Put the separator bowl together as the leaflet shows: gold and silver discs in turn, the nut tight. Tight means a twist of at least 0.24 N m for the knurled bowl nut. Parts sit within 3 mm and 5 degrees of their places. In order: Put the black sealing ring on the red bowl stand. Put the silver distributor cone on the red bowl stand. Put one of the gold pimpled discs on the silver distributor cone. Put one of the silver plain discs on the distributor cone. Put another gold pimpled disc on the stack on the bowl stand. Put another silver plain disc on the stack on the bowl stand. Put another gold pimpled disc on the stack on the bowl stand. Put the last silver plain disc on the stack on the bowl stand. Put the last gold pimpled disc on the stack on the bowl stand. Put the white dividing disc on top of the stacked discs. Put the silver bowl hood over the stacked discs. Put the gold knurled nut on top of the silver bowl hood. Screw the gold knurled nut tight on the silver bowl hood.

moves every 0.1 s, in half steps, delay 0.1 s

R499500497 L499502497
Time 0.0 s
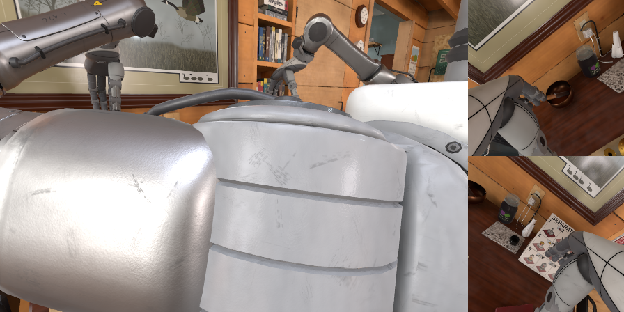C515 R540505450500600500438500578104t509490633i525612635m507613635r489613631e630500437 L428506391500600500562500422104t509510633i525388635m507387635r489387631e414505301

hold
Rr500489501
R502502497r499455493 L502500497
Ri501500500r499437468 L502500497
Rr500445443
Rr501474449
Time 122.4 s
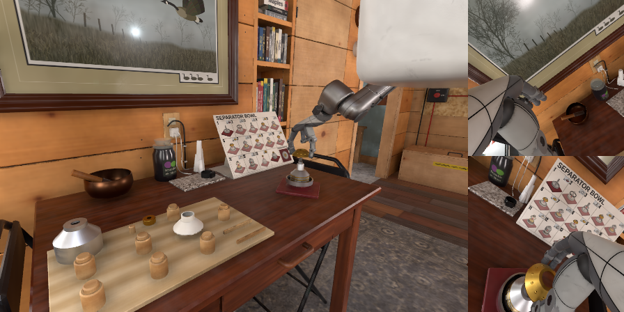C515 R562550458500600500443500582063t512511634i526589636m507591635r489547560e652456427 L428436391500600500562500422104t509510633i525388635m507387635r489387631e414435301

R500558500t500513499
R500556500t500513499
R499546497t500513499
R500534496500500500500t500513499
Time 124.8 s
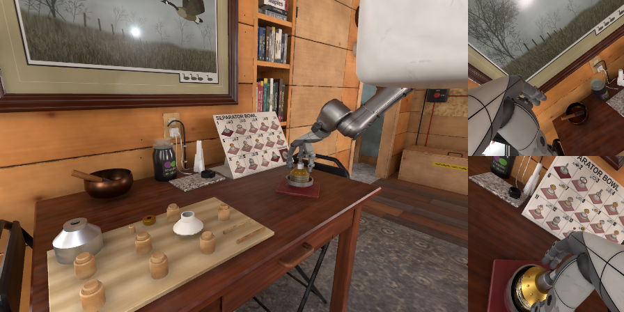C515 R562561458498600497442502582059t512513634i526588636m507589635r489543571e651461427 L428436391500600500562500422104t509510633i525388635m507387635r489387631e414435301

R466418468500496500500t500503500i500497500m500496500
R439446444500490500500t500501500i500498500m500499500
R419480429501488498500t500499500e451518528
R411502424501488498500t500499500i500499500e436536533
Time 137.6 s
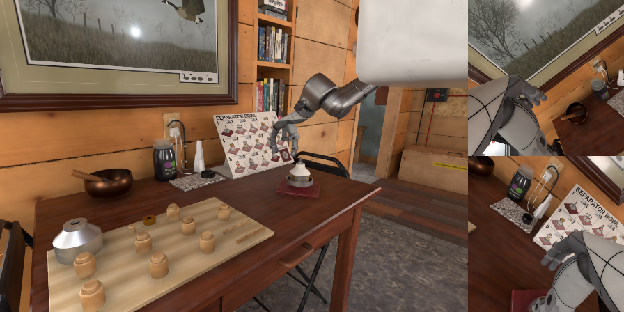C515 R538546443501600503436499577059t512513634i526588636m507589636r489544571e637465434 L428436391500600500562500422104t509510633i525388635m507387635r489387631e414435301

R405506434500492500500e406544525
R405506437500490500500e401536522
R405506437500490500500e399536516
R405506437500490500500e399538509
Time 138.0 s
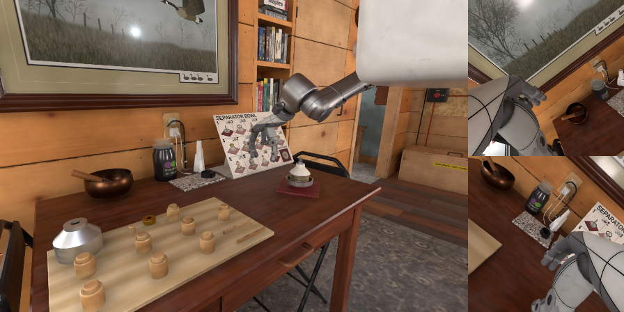C515 R519547431501600503431499573059t512513634i526588636m507589636r489544571e618475438 L428436391500600500562500422104t509510633i525388635m507387635r489387631e414435301

R405506437500492500500e395534504
R405506437499492502500e396528500
R405506437499490502500
R407504438500490500500
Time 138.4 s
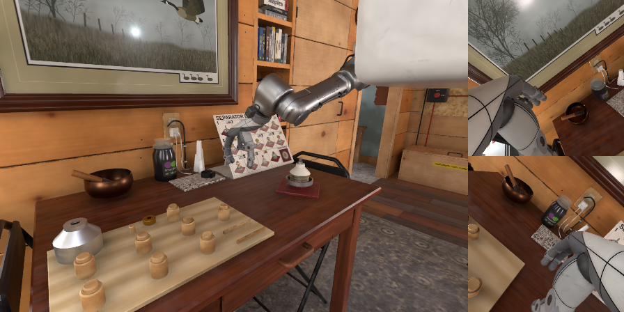C515 R499548418501600502427499568059t512513634i526588636m507589636r489544571e597482438 L428436391500600500562500422104t509510633i525388635m507387635r489387631e414435301

R407504438500490500500
R407506438499492502500e398516477
R407506438499492502500e399510473
R408506436499492502500e399508468
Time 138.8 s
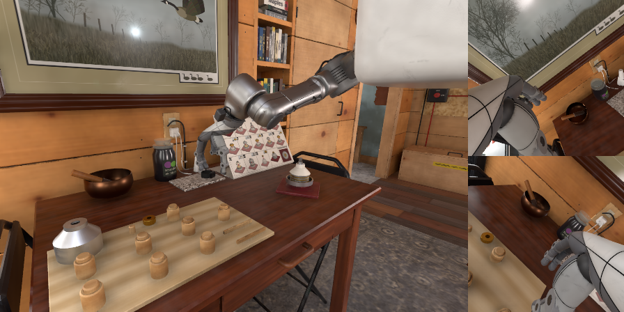C515 R480549406501600501423500564059t512513634i526588636m507589636r489544571e576486433 L428436391500600500562500422104t509510633i525388635m507387635r489387631e414435301

R408504436499490502500e405508463
R407504438499490502500e406506458
R407504441501490503500e409504453
R409506439501492503500e410504447
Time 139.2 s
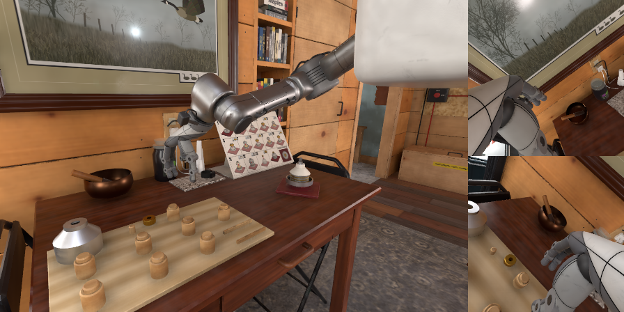C515 R460550393501600501419500558059t512513634i526588636m507589636r489544571e556488424 L428436391500600500562500422104t509510633i525388635m507387635r489387631e414435301

R407506438499492502500e414500442
R407504438499492502500e416496439
R409504439499490502500e418494435
R409504439501490503500e422492429
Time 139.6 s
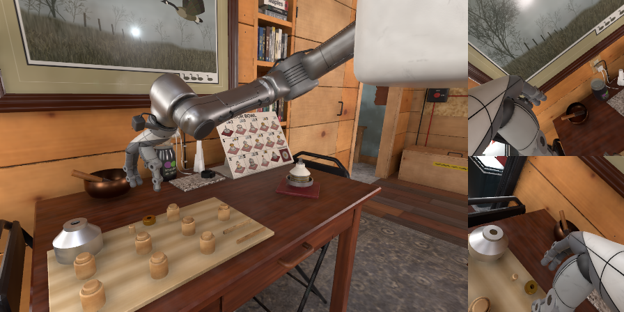C515 R441551380502600501415501553059t512513634i526588636m507589636r489544571e538488411 L428436391500600500562500422104t509510633i525388635m507387635r489387631e414435301

R407506441500492504500e424490423
R407506441500492504500e425486416
R414512442500492504500e424470415
R420518446500492504500e429456414
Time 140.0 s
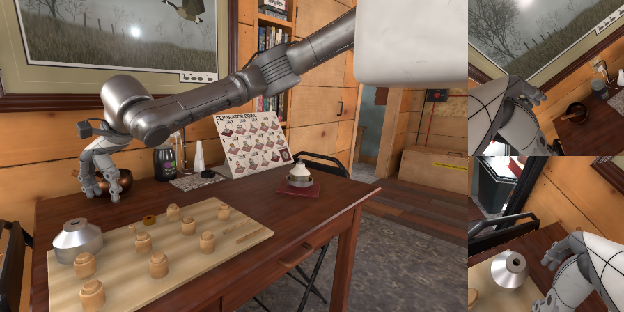C515 R421553368502600500412501548059t512513634i526589636m507589636r489544571e523485394 L428436391500600500562500422104t509510633i525388635m507387635r489387631e414435302

R439524461501494503500e448472422
R465530480e474502441
R487526494e492510469
R499514502498500503500e499506490
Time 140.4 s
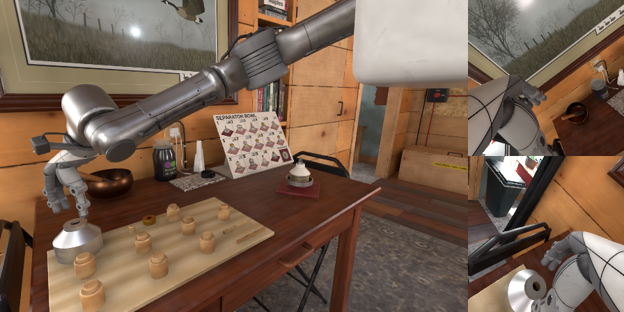C515 R412559362501600500411501545059t512513634i526589636m507589636r489544571e515483382 L428436390500600500562500422104t509510633i525388635m507387635r489387631e414435302

R503504502
hold
hold
hold
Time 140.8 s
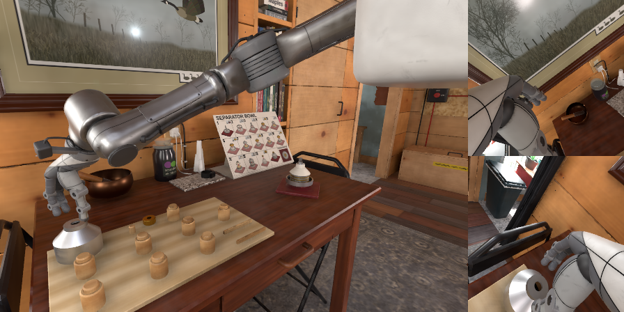C515 R412559362500600499411501545059t512513634i526589636m507589636r489544571e516483382 L428436391500600500562500422104t509510633i525388635m507387635r489387631e414435302

hold
R505500503
hold
R506500502
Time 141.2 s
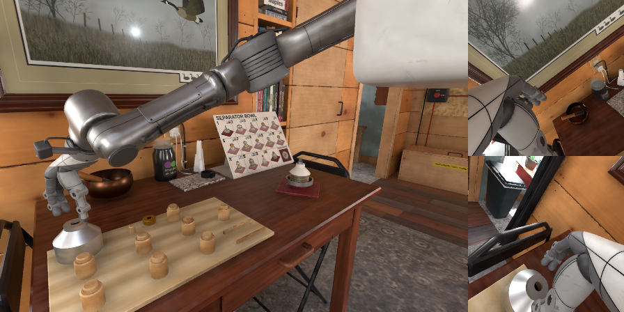C515 R412559363500600499411500545059t512513634i526589636m507589636r489544571e516483382 L428436391500600500562500422104t509510633i525388635m507387635r489387631e414435302

hold
hold
R503514499t501503500i500499500m500498500
R503528499t500502500i499500500m500499500
